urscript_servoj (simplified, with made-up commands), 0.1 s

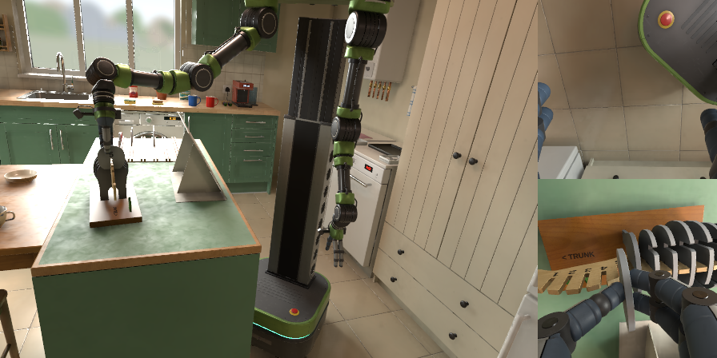R joints 19 48 49 30 -86 110, 719 -401 1093, -9 -11 -99, -61 -78 14, 0, tips 0 -9 144, 12 8 146, -12 8 146. L joints 35 -9 40 0 -66 -1, 145 266 628, 8 5 -100, -82 -56 -10, 126, tips 0 75 145, 12 -74 147, -12 -74 147. Torso joints 803. Base. Camera 1456 514 1427, -86 -39 -34, -44 89 9
right: servoj([0.3299, 0.8373, 0.8533, 0.5254, -1.5030, 1.9127])
right: rq_move(255)
right: set_thumb([0.000, -0.009, 0.144])
right: set_index([0.012, 0.008, 0.146])
right: set_middle([-0.012, 0.008, 0.146])
left: servoj([0.6146, -0.1542, 0.7047, -0.0076, -1.1511, -0.0092])
left: rq_move(0)
left: set_thumb([0.000, 0.075, 0.145])
left: set_index([0.012, -0.074, 0.147])
left: set_middle([-0.012, -0.074, 0.147])
set_torso([0.803])
set_base([0.000, 0.000, 0.0000])

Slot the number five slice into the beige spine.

right: servoj([0.3323, 0.8472, 0.7699, 0.5343, -1.4422, 1.8830])
right: set_thumb([0.000, 0.012, 0.133])
right: set_index([0.012, -0.010, 0.137])
right: set_middle([-0.012, -0.011, 0.136])
set_base([0.000, 0.000, -0.0001])
